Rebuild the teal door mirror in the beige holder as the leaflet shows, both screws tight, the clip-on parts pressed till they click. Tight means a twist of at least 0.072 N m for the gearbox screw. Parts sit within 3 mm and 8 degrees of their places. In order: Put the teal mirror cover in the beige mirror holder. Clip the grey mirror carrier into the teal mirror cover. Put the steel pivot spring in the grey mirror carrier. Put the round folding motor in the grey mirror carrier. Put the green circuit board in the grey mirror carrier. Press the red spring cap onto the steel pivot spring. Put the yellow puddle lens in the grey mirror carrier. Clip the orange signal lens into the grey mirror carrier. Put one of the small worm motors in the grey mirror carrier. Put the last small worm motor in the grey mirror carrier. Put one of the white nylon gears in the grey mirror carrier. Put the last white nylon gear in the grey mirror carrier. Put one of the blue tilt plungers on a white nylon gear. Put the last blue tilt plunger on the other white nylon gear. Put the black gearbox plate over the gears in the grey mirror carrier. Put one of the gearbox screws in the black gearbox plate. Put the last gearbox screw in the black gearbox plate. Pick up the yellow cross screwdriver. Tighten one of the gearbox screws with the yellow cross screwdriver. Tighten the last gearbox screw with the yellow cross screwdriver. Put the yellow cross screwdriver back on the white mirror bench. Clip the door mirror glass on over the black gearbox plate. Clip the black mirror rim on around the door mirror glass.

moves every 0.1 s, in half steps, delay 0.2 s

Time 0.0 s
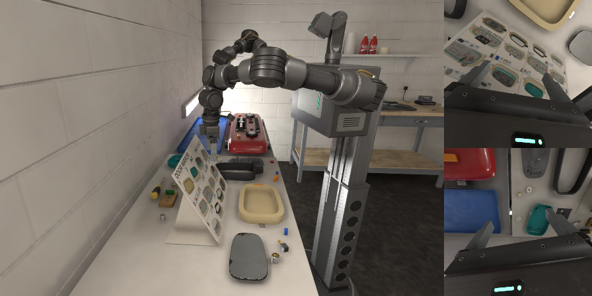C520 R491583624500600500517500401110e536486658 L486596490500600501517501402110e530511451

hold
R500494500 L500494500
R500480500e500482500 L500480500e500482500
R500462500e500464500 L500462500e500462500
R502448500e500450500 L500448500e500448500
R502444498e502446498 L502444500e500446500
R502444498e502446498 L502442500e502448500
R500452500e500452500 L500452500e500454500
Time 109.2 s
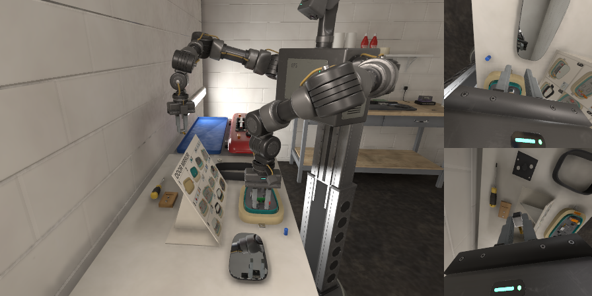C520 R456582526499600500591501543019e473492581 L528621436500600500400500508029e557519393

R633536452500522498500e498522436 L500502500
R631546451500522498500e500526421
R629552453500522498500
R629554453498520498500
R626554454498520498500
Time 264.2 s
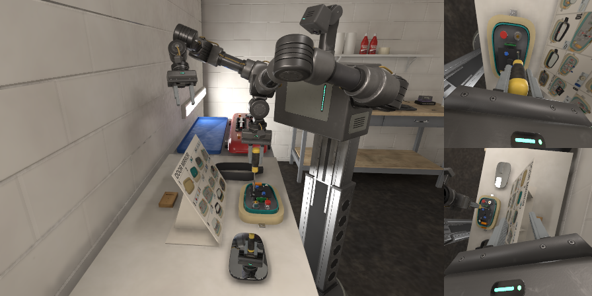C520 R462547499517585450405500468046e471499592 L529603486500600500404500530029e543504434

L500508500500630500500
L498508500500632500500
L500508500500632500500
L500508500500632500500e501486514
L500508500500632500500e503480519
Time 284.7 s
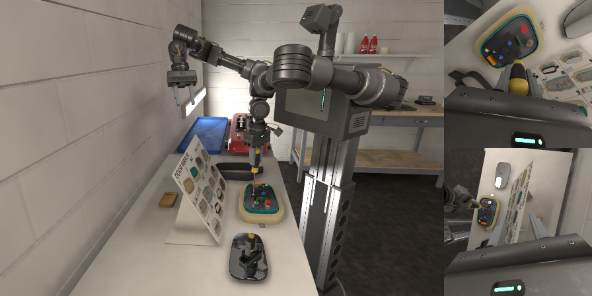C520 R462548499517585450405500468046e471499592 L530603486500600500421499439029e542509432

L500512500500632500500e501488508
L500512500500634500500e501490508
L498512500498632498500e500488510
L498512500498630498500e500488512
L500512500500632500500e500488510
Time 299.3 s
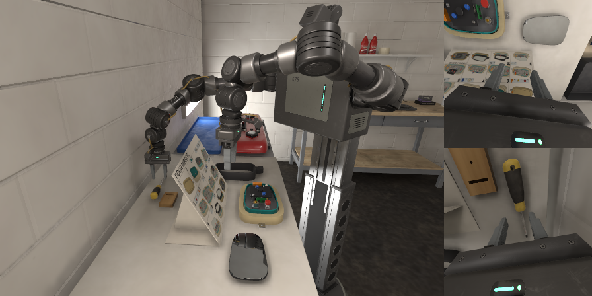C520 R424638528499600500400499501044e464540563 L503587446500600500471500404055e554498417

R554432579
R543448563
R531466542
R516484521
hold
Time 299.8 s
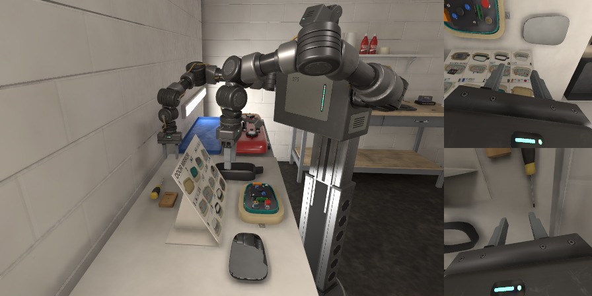C520 R436622545499600499400499501044e465527591 L503587447500600500471500404055e554498417

hold
hold
hold
B495500493
B485500477
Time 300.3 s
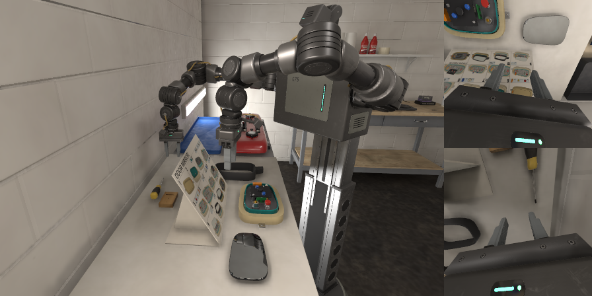C520 R437621547500600500400500501044e466526594 L503587447500600500471500404055e554498417

R503498505 B475501461
L506494511 B471501454
R508494514500502502500 B475501462
R502498502 B485500479
hold
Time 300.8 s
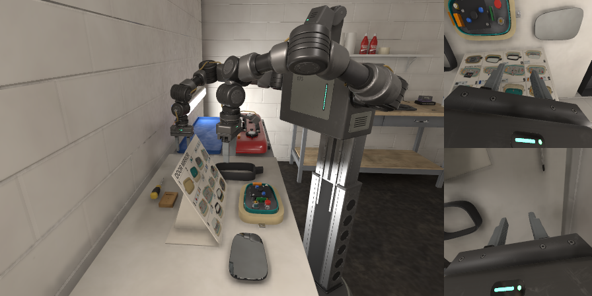C520 R449621571500600500401500512044e480526612 L504587464500600500461500408055e551498427

R490504478 L490510478
hold
hold
hold
hold
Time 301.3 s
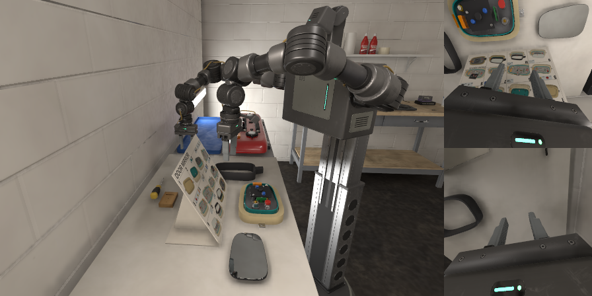C520 R451621573500600501401500514044e486526618 L503588465500600501459501409055e551498431

hold
hold
hold
hold
L503498505
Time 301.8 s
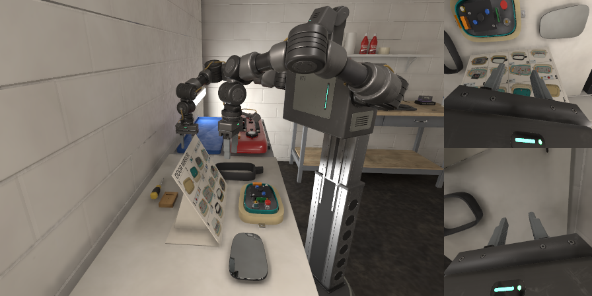C520 R452621575500600500401500515044e486526618 L504587467500600500459500409055e551498431

L506502499500504500540
L509520483500516500540
L512542459500534500540
L520566437500554500540
L527582422500568500530
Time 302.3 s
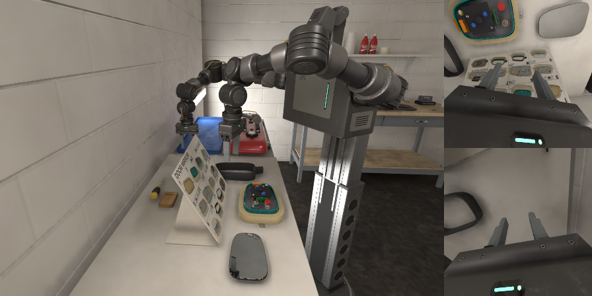C520 R452621575500600500401500515044e486526618 L505589465500600500453500412073e551499429

L532592416500576500500
L532592416500578500500e520538449
L535596413498580500500
L532596414498578500500e522556449
L529600418500574500500e524574446
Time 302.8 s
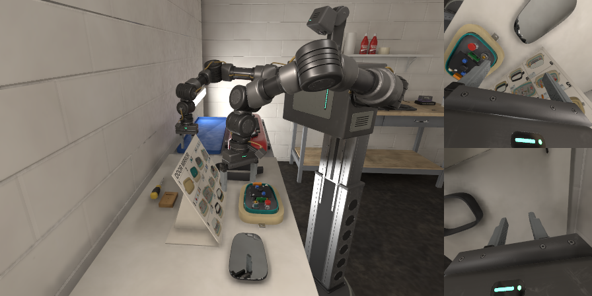C520 R452621575500600500401500514044e486526618 L512610446500600500412500452110e555508417

L526604427500566500500e523586451
L520610445500552500500e517592464
L515604464500534500500e510594479
L508582481498518500500e505572495
L503556493498508502500
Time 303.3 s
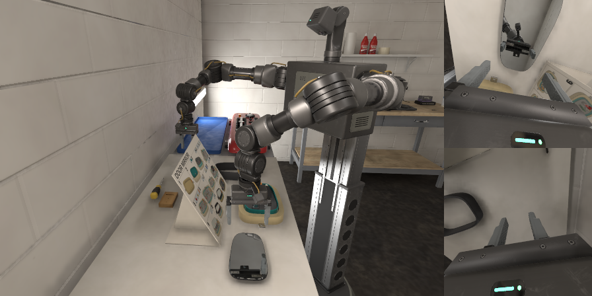C520 R452621575500600500401500514044e486526618 L518635429500600500400500504110e560525406

L500526500
hold
hold
hold
L499506496502498500500
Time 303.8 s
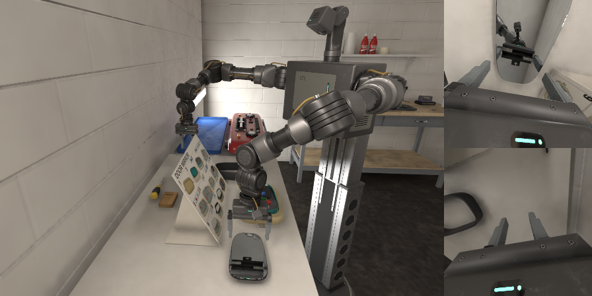C520 R452621575500600500401500514044e486526618 L518645428500600499400500510110e560536405

L497514493
L497522493
L498522498
L500522500
L500520500
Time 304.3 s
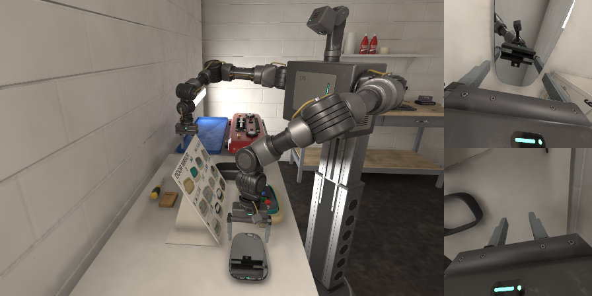C520 R452621575500600500401500514044e486526618 L518647427500600500400500509110e560538405

L500514500
L500508500
hold
hold
L502500500500500500460
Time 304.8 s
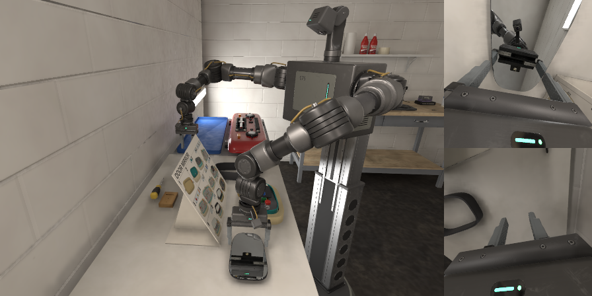C520 R452621575500600500401500514044e486525618 L518651427500600500400500509110e560541406

L500500500500500500460
L500500500500500500460
L500500500500500500460
L500500500500500500490
L500500500500500500490
L500500500500500500490
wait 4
L504482513
L509464528
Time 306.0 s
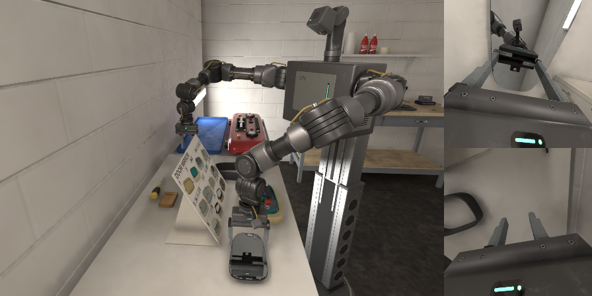C520 R452621575500600500401500514044e486526618 L518651427500600500400500509103e560541406

L516444558
L523434584
L529434609
L529442617e466462540
L532454624500498498500
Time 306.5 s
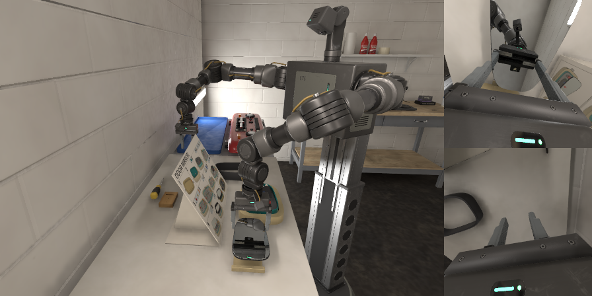C520 R452621575500600500401500514044e486526618 L521641439499600500400499508103e559535406

L532462624
L535474629
L534480633
L534490633e451504597
L535494631500500500500e452506603
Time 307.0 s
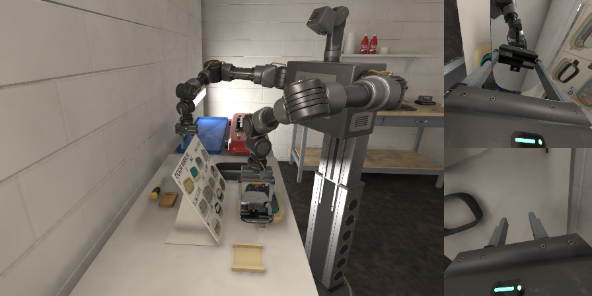C520 R452621575500600500401500515044e486526618 L529631468500600500400500507103e550530419

L533500626e460512606
L531506618e466518606
L526514590
L517518560
L507512528
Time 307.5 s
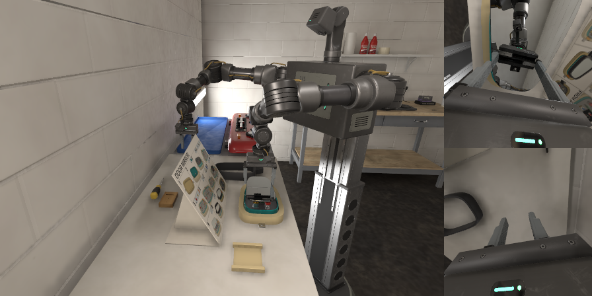C520 R452621575500600500401500514044e486526618 L537631499500600500400500507103e540532443

hold
hold
L500500498
hold
hold
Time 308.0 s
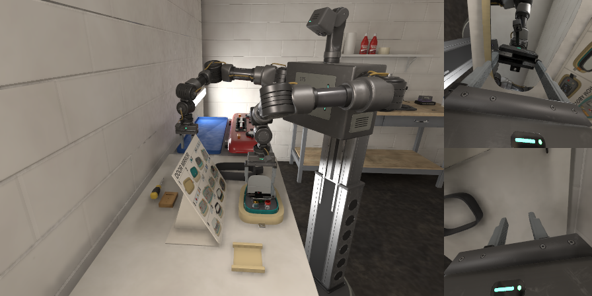C520 R452621575500600500401500514044e486526618 L538633504500600500400500507103e538535451

hold
L502502500
L504506501
L504510503
L500510500
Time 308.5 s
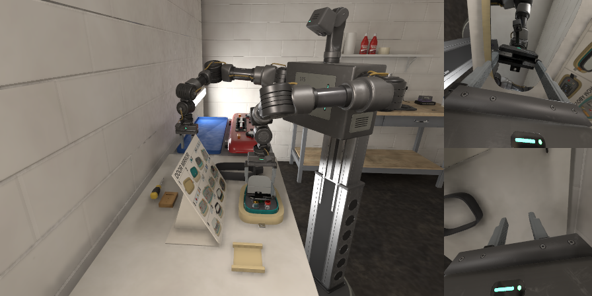C520 R452621575500600500401500514044e486526618 L538634504500600500400500507103e538536450

L500510500
L500508500
hold
L500506500500498500500
hold
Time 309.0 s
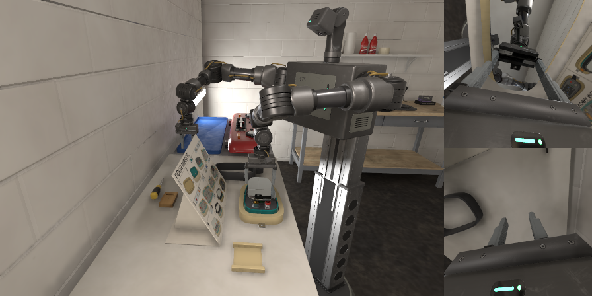C520 R452621575500600500401500514044e486526618 L538636504500600500400500507103e538537451

hold
L502508498
L502510498
L502514498
L500514498
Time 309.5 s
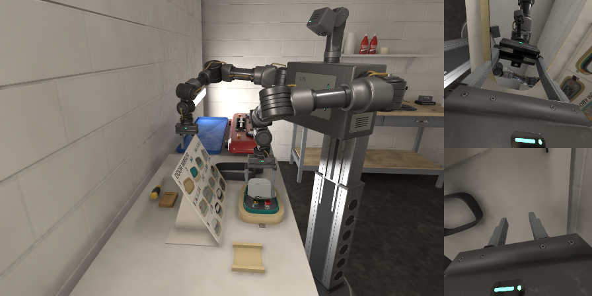C520 R452621575500600500401500514044e486526618 L538636505500600499400500506103e538538452

hold
hold
L500508498
L502504498
L502500498
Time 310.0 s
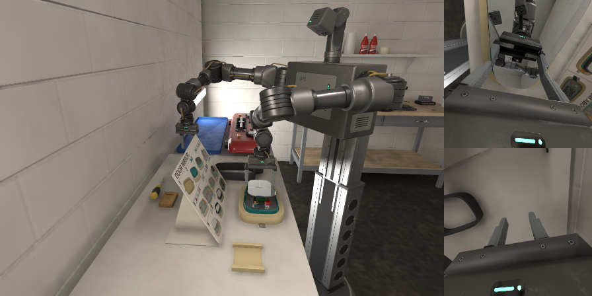C520 R452621575500600500401499515044e486526618 L538637505499600499400499506103e538538452

L502496498
hold
L500496498
hold
hold
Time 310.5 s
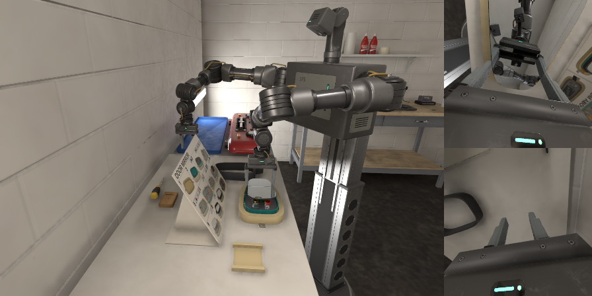C520 R452621575500600500401500514044e486526618 L538636504500600500400500506103e538538451

hold
L500508500
L500510500
L500514500
L502518502
L502518502
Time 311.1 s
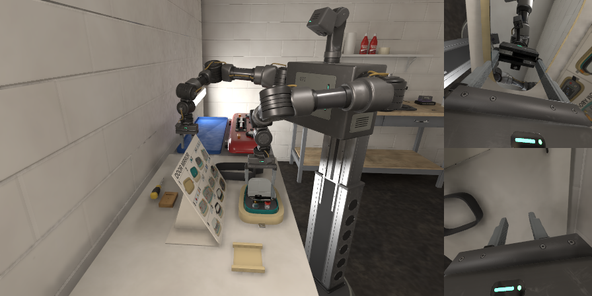C520 R452621575500600500401500514044e486526618 L538636504500600499400500506103e538538451

L502522502
hold
hold
L502514502
L502508502
L502502502
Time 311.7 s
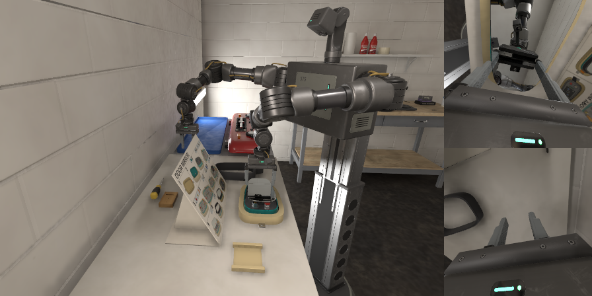C520 R452621575499600500401499514044e486526618 L538637504500600499400500506103e538538452

L502498502
hold
hold
L502498502502500500510
hold
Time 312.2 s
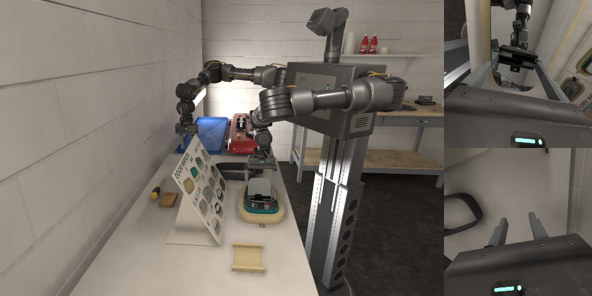C520 R452621575500600500401500514044e486526618 L538636504500600499400500506103e538538451

hold
hold
R504500499500498500480 L500498500
R520502490500486500500 L501482494
R544504480500468500500 L501464484
R577506468500446500500 L501456453
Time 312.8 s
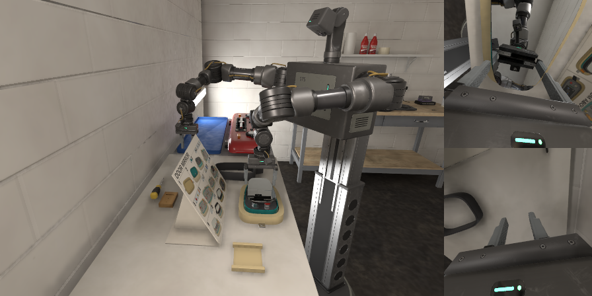C520 R452621575500600500401500514040e486526618 L538636504500600500400500506110e538538451

R602508456500428500500 L502460421e518456424
R617514449500418500500 L504470391e530458396
R622520443500414500500 L503478374
R624526446500412498500 L504484369
R624528448500412498500 L502484370
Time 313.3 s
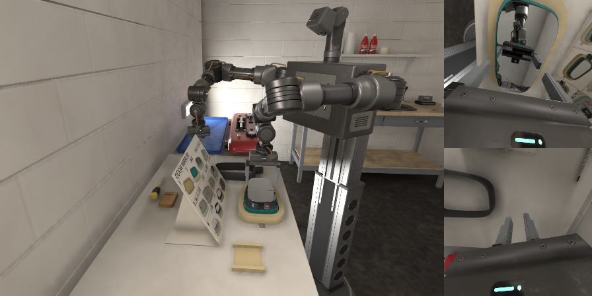C520 R470623567499600500405499469024e486525618 L538627491500600500400500506110e542529438

R621530449500412498500 L502482370
R619534449500416498500e478532412 L504484371
R613542452500420498500e482540401 L505484375e576474406
R604550456500428500500e486550400 L504486383
R573550469498448500500 L501486407
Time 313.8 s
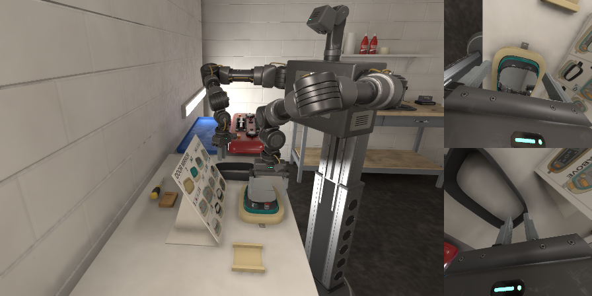C520 R500630554499600500450500413024e482530604 L539623460500600501400500506110e557524410

R544546482498470500500 L500492435
R518528493500488498500 L500494467
hold
R500502502500500500500
hold
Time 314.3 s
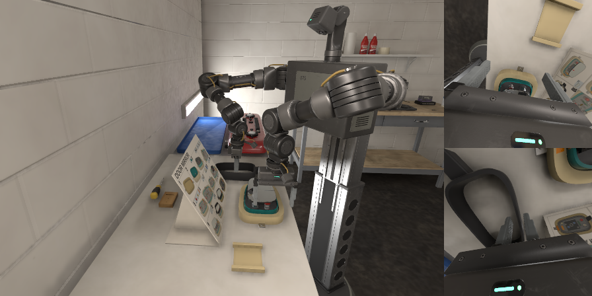C520 R516640547500600500487500401024e481541588 L540621440499600501400499506110e570521396

hold
hold
R500510500
R500520500500498500500
R500524500
